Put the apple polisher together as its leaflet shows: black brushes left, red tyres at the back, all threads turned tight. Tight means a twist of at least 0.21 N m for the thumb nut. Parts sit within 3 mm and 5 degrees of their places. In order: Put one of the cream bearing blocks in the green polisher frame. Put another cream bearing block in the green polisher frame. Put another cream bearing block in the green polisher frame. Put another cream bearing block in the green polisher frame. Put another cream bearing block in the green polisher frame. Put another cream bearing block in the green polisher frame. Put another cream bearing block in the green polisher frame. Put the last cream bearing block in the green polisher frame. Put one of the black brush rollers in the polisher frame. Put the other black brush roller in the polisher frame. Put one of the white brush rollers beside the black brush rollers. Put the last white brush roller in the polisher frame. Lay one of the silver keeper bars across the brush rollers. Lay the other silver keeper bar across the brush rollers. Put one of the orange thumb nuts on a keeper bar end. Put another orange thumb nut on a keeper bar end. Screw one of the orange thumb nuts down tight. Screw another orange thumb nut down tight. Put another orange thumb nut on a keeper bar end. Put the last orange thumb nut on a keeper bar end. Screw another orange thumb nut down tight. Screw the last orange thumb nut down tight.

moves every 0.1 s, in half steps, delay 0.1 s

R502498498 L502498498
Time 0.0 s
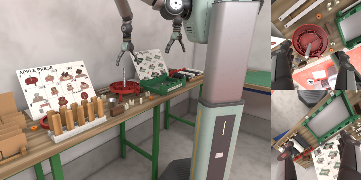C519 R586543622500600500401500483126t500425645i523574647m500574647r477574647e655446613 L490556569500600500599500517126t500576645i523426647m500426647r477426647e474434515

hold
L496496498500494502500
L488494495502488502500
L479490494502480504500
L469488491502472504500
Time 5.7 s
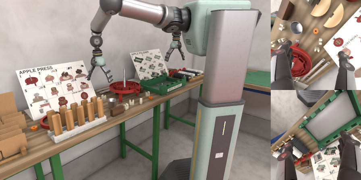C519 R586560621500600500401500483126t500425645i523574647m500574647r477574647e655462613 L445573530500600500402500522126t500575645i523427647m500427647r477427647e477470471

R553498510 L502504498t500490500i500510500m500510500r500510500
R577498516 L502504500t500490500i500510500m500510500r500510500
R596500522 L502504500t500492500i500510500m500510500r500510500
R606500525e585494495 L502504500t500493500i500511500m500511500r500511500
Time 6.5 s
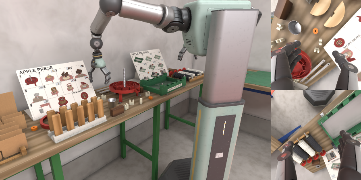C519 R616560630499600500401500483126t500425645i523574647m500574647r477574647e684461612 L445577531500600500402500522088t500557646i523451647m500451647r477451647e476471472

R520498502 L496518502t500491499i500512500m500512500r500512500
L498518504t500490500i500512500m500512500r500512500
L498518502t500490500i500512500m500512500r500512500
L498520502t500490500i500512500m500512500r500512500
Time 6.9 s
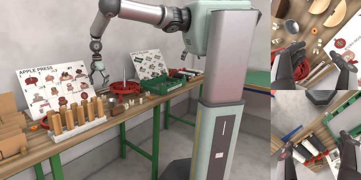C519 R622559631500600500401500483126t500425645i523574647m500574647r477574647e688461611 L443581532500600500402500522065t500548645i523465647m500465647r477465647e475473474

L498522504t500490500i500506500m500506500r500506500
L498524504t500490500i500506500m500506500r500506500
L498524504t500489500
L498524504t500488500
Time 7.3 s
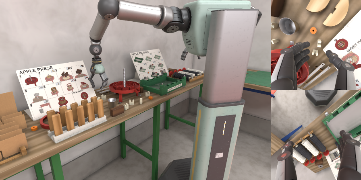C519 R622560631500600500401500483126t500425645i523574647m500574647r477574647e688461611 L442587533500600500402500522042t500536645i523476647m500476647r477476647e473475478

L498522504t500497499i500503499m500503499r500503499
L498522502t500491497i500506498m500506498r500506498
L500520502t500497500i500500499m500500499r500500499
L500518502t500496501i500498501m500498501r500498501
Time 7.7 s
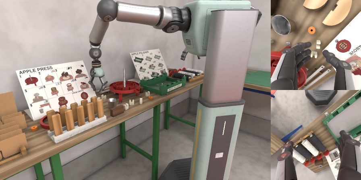C519 R621560631500600500401500483126t500425645i523574647m500574647r477574647e688461611 L441592534500600500402500522028t500527644i523481646m500481646r477481646e471477481

L498516500t500498500i500499500m500499500r500499500
L500516500t500490497i500505499m500505499r500505499
L500516502t500499500i500499500m500499500r500499500
L500514502
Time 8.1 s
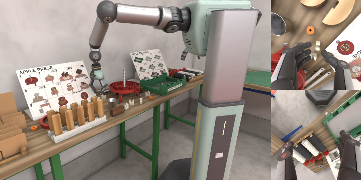C519 R621560631500600500401500483126t500425645i523574647m500574647r477574647e688461611 L441597534500600500402500522022t500521644i523481646m500481646r477481646e470479483

L500510500
L502508498
L502504498
L502504498
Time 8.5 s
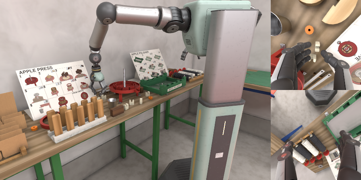C519 R621560631500600500401500483126t500425645i523574647m500574647r477574647e688461611 L440599535500600500402500522027t500523645i523478646m500478646r477478646e470480484

L502504498
L502504500
hold
hold
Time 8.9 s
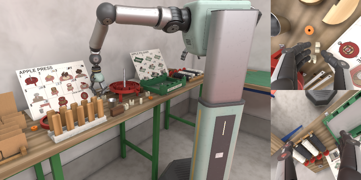C519 R622560631500600500401500483126t500425645i523574647m500574647r477574647e688461611 L440600535500600500402500522028t500523645i523478646m500478646r477478646e470480485

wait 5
R504498498
R506498497
hold
hold
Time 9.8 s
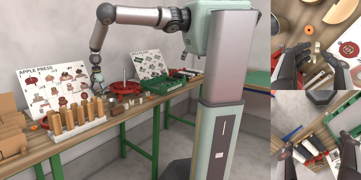C519 R622559631500600500401500483126t500425645i523574647m500574647r477574647e688461611 L440601535500600500402500522028t500523645i523478646m500478646r477478646e470480485

hold
L500504500
L500512504
L499524508
L499530508t500499500i500501500m500501500r500501500
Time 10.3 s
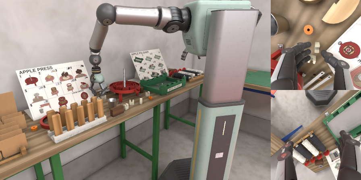C519 R622559631500600500401500483126t500425645i523574647m500574647r477574647e688461611 L440603536500600500402500521028t500523645i523478646m500478646r477478646e469482487

L500530504t500495500i500504500m500504500r500504500
R502498498 L500526500t500492500i500508500m500508500r500508500
L500518498500500502500t500498500i500503500m500503500r500503500
L502510496t500496499i500501500m500501500r500501500
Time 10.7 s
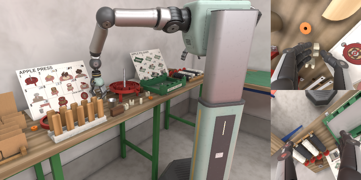C519 R622559631500600500401500483126t500425645i523574647m500574647r477574647e688461611 L439609537500600500402500522021t500520645i523482646m500482646r477482646e468484490

L504504498t500499500i500501500m500501500r500501500
Lt500496500i500504500m500504500r500504500
hold
Lt500498500i500501500m500501500r500501500
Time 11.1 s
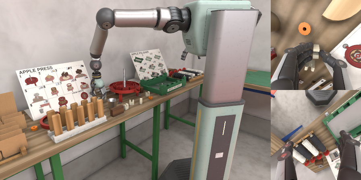C519 R622559631500600500401500483126t500425645i523574647m500574647r477574647e688461611 L439610537500600500402500522015t500517645i523484646m500484646r477484646e468485491

Lt500498499m500501500
hold
Lt500497499i500501500m500502499r500501500
Lm500503499
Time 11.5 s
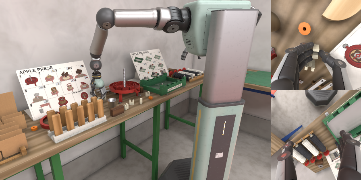C519 R622559631500600500401500483126t500425645i523574647m500574647r477574647e688461611 L439610537500600500402500522013t500515644i523486646m500485647r477486646e468485491

L502496498t500498500
L504488500500502500500
L505474507
L512454517500502500500i500501500r500501500
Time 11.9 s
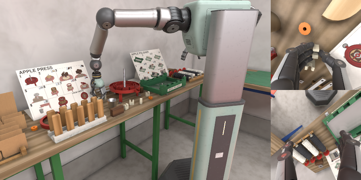C519 R622559631500600500401500483126t500425645i523574647m500574647r477574647e688461611 L440610537500600500402500522013t500515645i523486646m500485647r477487646e468485491

L521438532500504502500m500503499
L531428548500506502500
L540428563500506500500m500504499
L542434575500508502500t500497499i500501500
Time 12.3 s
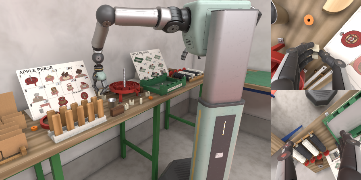C519 R622559631500600500401500483126t500425645i523574647m500574647r477574647e688461611 L444595546499600500403499526012t500515645i523487647m500485647r477487646e468482489

L546446581500508502500t500496499r500501500
L551458586500510502500i500502499m500504499
L555468588502510502500
L563478585502510502500t500496498i500502499m500505498r500501499
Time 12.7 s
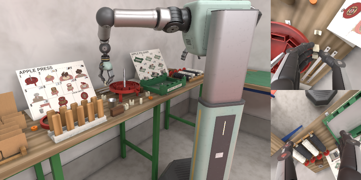C519 R622559631500600500401500483126t500425645i523574647m500574647r477574647e688461611 L454585564497600500405497532012t500514645i523487646m500485647r477488646e466487498

L572482582500512502500
L580488575500512502500
L585494566502510502500t500496499e500526570
L592498562502510502500m500505499e504524571
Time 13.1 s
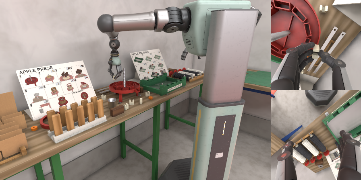C519 R622559631500600500401500483126t500425645i523574647m500574647r477574647e688461611 L467582579496600501408496539011t500514644i523488646m500485647r477489645e466492509

L594500560502510502500e509522581
L596506559502512502500e514516590
L594506560502512502500e518508590
L594506560502512502500e524506593
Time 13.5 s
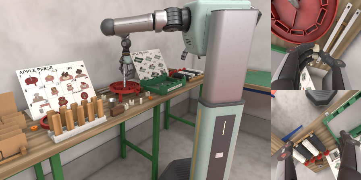C519 R622559631500600500401500483126t500425645i523574647m500574647r477574647e688461611 L489583595494600503412493547011t500514645i523488646m500485647r477489645e468496530

L592506558502510502500e532496598
L594506558502510502500e539484603
L596506559502510502500e545474601
L592506558502510502500e555466603
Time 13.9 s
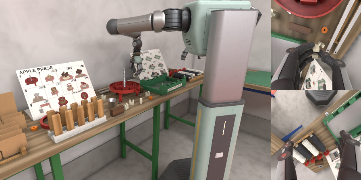C519 R622559631500600500401500483126t500425645i523574647m500574647r477574647e688461611 L509585609493600504416492554011t500514645i523488646m500485647r477489645e476493551

L592504560502512502500e565462602
Re496500502 L592504560504512502500e574462596
L592504558504510502500e579476587
L592506558502510502500t500495498i500501500m500506497
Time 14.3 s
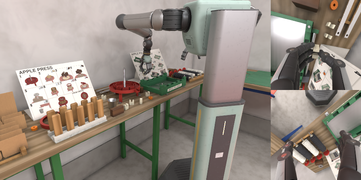C519 R622559631500600500401500483126t500425645i523574647m500574647r477574647e688460611 L526586621492599506420490560011t500514645i523488646m500485647r477489645e486487567

L594506560502512502500
L592506560502512502500
L590504560504510500500
L585504553504510500500
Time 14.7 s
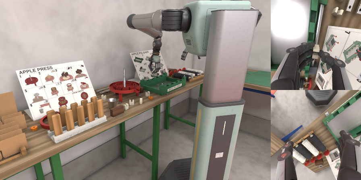C519 R622559631500600500401500483126t500425645i523574647m500574647r477574647e688461611 L546588634490599507426488566011t500514645i523488646m500485646r477489645e504488583

L572504544502508500500
L551502530502506500500
L530502517502504500500
L513500507
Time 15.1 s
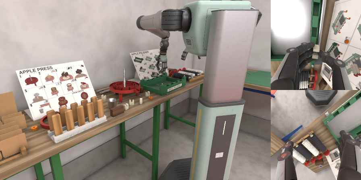C519 R622559631500600500401500483126t500425645i523574647m500574647r477574647e688461611 L562589645490599509430487570011t500514645i523488646m500485646r477489645e521490592

L502498500502500500500
hold
hold
hold
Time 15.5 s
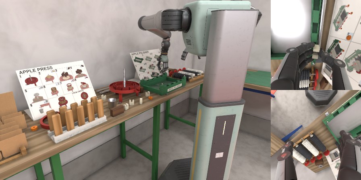C519 R622559631500600500401500483126t500425645i523574647m500574647r477574647e688461611 L563589646490599510430486570011t500514645i523488646m500485646r477489645e521490592

hold
hold
L496498498
hold
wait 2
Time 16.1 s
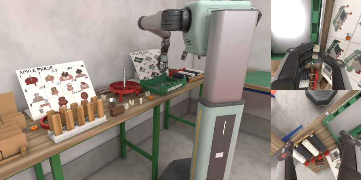C519 R622559631500600500401500483126t500425645i523574647m500574647r477574647e688461611 L563589646490599510430486570011t500514645i523488646m500485646r477489645e521490592

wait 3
L500512496506498505500
L505522494511496507500
L507526491515494508500e510514503
L507524493517494506500e510510503
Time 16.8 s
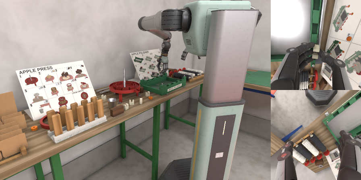C519 R622559631500600500401500483126t500425645i523574647m500574647r477574647e688461611 L563592645486598515429480568011t500514645i523488646m500485646r477489645e522492592

L505516494e510510503
L500506496504498502500
L500504498502500502500
L500508496502500502500
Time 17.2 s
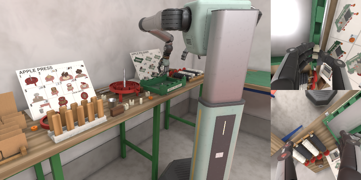C519 R622559631500600500401500483126t500425645i523574647m500574647r477574647e688460611 L564595645483596520428474565011t500514645i523488646m500485646r477489645e523493592

L500508496
L500506496
L500506496
L500508496496500496500
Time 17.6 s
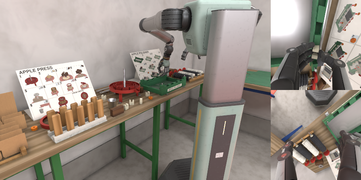C519 R622559631500600500401500483126t500425645i523574647m500574647r477574647e688460611 L564597645482596521429472564011t500513644i523488646m500485646r477489645e524494592

L496508500489500489500
L494504503484500484500
L494506503480500480500
L491508505480500480500
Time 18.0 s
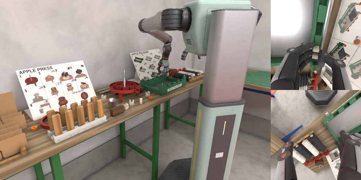C519 R622559631500600500401500483126t500425645i523574647m500574647r477574647e688460611 L564598645489598515427482566011t500514644i523488646m500486646r477489645e522495592

L491508505482500484500
L491510505485500486500
L494508503491500493500
hold
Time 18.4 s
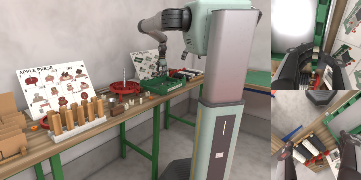C519 R622559631500600500401500483126t500425645i523574647m500574647r477574647e688460611 L563598646502600502426500568011t500514644i523488646m500486646r477487645e520496591

L496508502
hold
Lt500497499i500501500m500504499
Lt500499500m500501500r500501500
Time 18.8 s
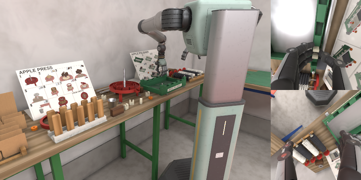C519 R622559631500600500401500483126t500425645i523574647m500574647r477574647e688461611 L563598646504600501426502568011t500514644i523487646m500486646r477487645e521496591

L496506502500498502500t500501500i500499500m500499500r500499500
hold
L496504500t500501500i500499500
L496502500t500501500i500499500m500499500r500499501
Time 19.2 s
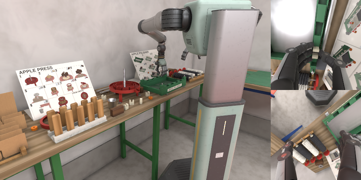C519 R622559631500600500401500483126t500425645i523574647m500574647r477574647e688461611 L563599646504600500426502567013t500515645i523485647m500484646r477486644e521496591

L496500500t500503500i500497500m500497500r500497501
L496492498500502502500t500507500i500493500m500495500r500493502
L492482495500508502500i500493500m500495500r500491502
L483464492500522500500i500496500m500497500r500493502
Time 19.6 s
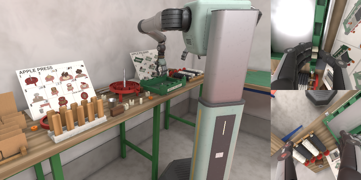C519 R622559631500600500401500483126t500425645i523574647m500574647r477574647e688460611 L562598646503600500427502568021t500519645i523481647m500481646r477481646e521496591

L469450487500540500500i500499500m500499500r500498501
L452442481500560502500i500501500r500502500
L440442477500576502500t500501500
L434442477500586502500
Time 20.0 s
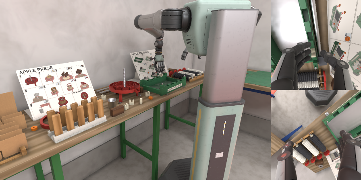C519 R622559631500600500401500483126t500425645i523574647m500574647r477574647e688460611 L553586643502600500462501593026t500522645i523479647m500479647r477478647e511485587

L434446475498588502500e461444474
L438450477500582502500e469446474
L448456480500570502500t500501500i500499500m500499500r500499500
L465468484500548502500
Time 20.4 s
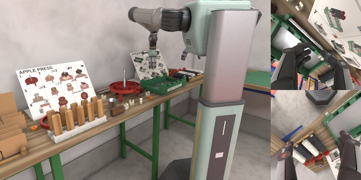C519 R622559631500600500401500483126t500425645i523574647m500574647r477574647e688461611 L541576639500600500515500599026t500523645i523479647m500479647r477479646e505476582

L479482490500530500500
L490492495500514500500
L498496498
hold
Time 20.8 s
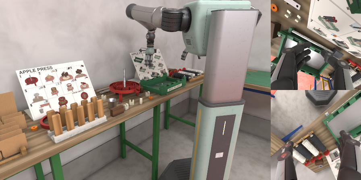C519 R622559631500600500401500483126t500425645i523574647m500574647r477574647e688461611 L536573637500600500534500594028t500523645i523478647m500478647r477478647e501472579

L502498498500500500500
hold
B500500501
B500503507
B499508519
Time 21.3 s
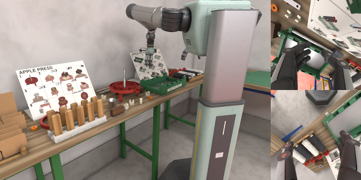C519 R621559631500600500402500482126t500425645i523574647m500574647r477574647e687461612 L536573637500600500533500594028t500523645i523478647m500478647r477478647e500472578

B497514533
B496518545
B495523556
B494527565
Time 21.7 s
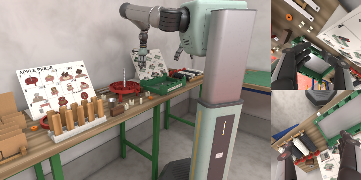C519 R602560629500600500404500472126t500425645i523574647m500574647r477574647e673461615 L517573626500600500523500597028t500523645i523478647m500478647r477478647e490472567

B494529570
L502498496 B493530575
B493529574
B493529572
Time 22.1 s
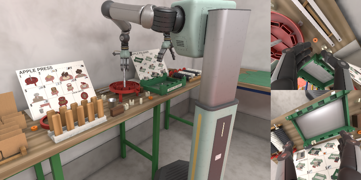C519 R563559618500600500412500452126t500425645i523574647m500574647r477574647e637461620 L480573596500600500502500600028t500523645i523478647m500478647r477478647e468472534

B494527568
B495525562
B496521553
B497516540
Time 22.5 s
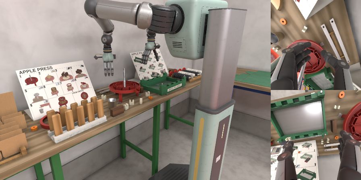C519 R531559601500600500423500436126t500425645i523574647m500574647r477574647e602460617 L454573563500600500482500598028t500523645i523478647m500478647r477478647e454472498

B498511528
B499506515
hold
hold
